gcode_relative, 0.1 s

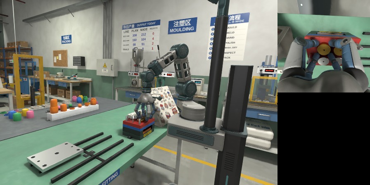R 325 133 909, 0 0 -100, 68 74 0, 48, tips 0 -33 157, 34 0 157, 0 34 157, -34 0 157. Base. Camera -150 972 1207, 53 -83 -15, -84 -54 5

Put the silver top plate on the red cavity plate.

G91 G1 X0.1 Y0.1 Z4.0 A0.0 B0.0 C0.0 S48.8
